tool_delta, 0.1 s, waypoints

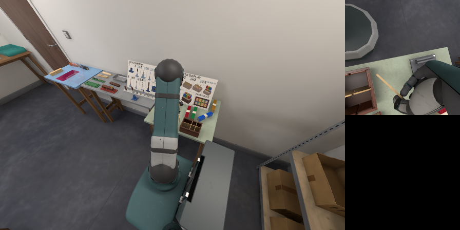R 50 704 614, 59 79 16, -78 61 -12, 0, tips 19 47 119, 18 59 108, 6 43 74. Base. Head -64 50. Camera 855, 0 77 64, 100 0 0

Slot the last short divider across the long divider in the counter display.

R515485511500509513500t501508496i500498500m500500500 B500500500 E502500
